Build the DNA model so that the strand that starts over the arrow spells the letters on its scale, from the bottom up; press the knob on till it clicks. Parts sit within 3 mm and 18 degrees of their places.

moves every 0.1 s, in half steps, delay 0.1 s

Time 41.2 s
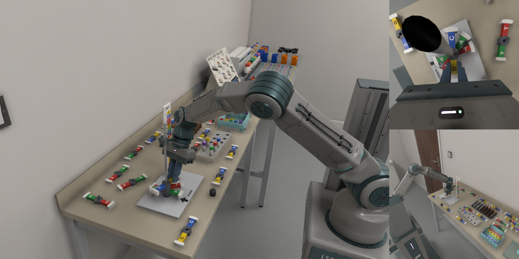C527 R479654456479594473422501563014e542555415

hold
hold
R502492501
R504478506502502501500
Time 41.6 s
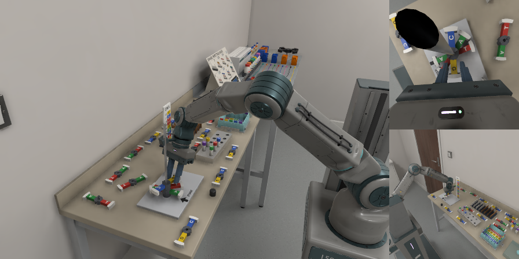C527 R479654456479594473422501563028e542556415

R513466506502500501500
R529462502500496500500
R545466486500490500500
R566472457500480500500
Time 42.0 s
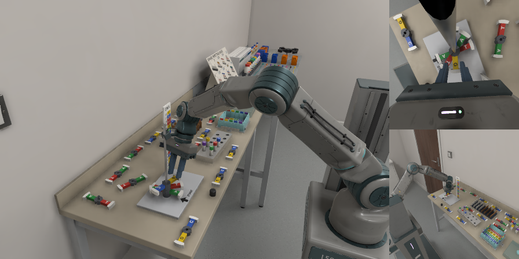C527 R482648457479594473422500562028e545551414

R575482430500472500500
R567492411498470499500e548454459
R548504402499472497500
R526514395501478498500
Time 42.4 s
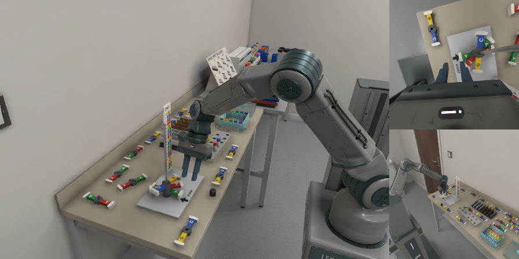C527 R496644444483594470412500548028e556541408

R506526396500488500500
R492544406
R485556427
R486552459
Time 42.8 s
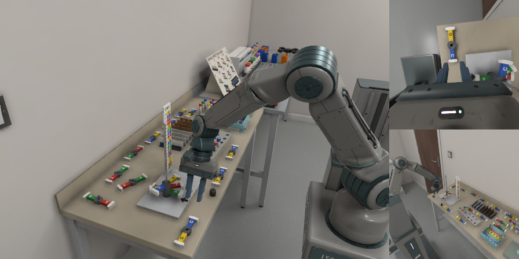C527 R498649422487594468408500538028e559538400

R493536485
R499516497
hold
hold
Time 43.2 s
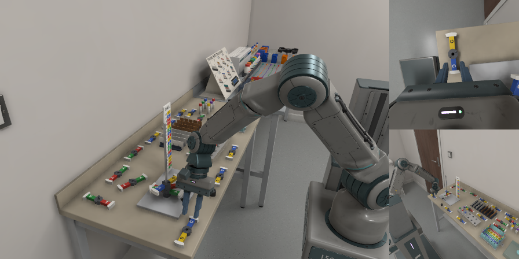C527 R496658417487594468408500539028e555542398

R500512500
R501524498500498500500
R503538499e478522497
R502544501
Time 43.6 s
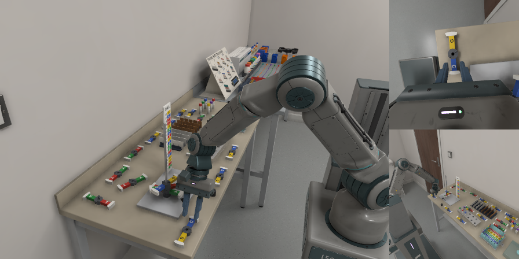C527 R496660417487594468408500538028e554543398

R500536500
R500520500500500500472
R502508501
hold
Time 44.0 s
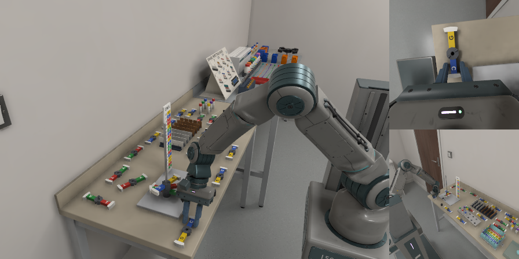C527 R497667417487594468407500538023e550547398

hold
hold
Re502496511
Re505492523
Re507490530
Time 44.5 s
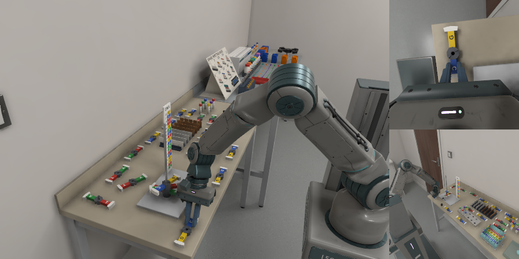C527 R497667417487594468407500538014e550546399

R500490500
R500474500
R518458502
R544450507500502500500
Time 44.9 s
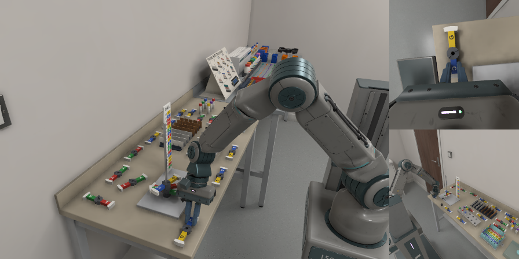C527 R497665417488594468407501538014e552544403

R569444515500514500500
R582440520500528500500
R587436524500540500500
R586434525499548497500
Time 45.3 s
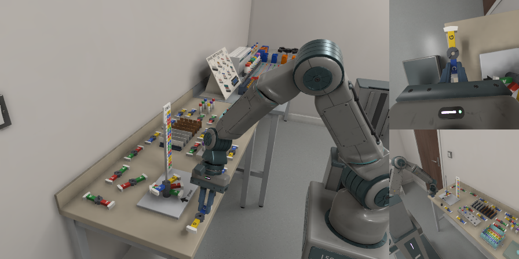C527 R509654420484594470412500547014e566533403

R584432527499550497500
R579434527501550498500
R569440526500546500500
R555448523500540500500
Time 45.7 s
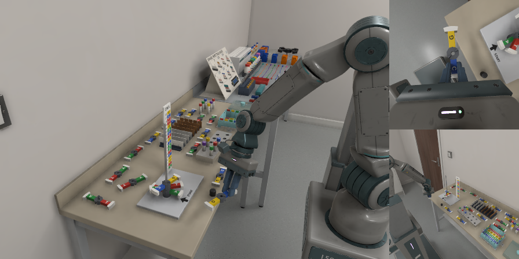C527 R527640425475594477434500575014e593521405

R545452522501536498500
R540454520501532498500
R542452521500534500500
R543444523500540500500
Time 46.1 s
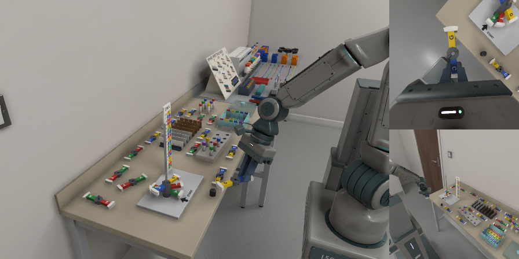C527 R538629429470594484456500590014e618518413

R545430528501548498500
R543418534501554498500
R527408537500558500500e573516460
R510400537500560500500
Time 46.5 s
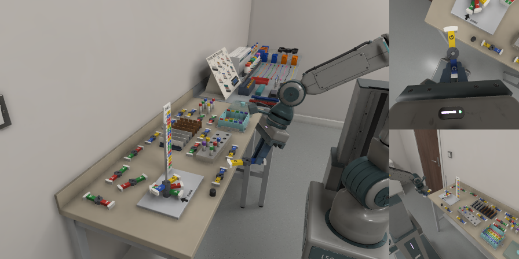C527 R547615435467594496487500599014e642521413

R481404531501560498500
R454412529501560498500
R428426524500560500500
R413440519499560502500
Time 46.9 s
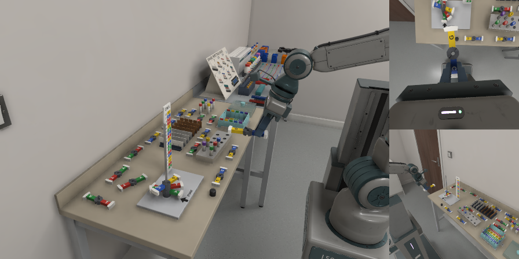C527 R544595442469594511530499595014e643521405

R404454514499560502500
R397464509500560500500
R392474505500560500500
R391482503499560502500
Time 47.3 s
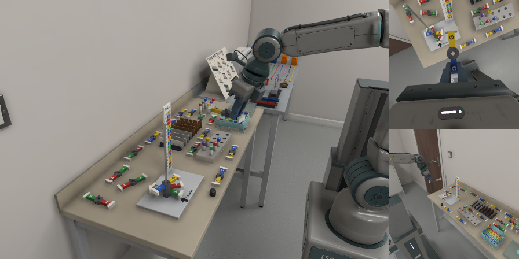C527 R525584445476594523568499573014e622518406

R390488500501558503500
R391494496501556503500
R390502494502554501500
R392508495500552500500
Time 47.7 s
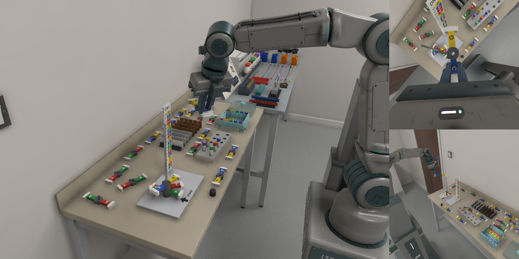C527 R502581446488594531592499538014e595520410

R395518491499548502500
R400528489501544503500
R424534489501532503500
R453534490500518500500
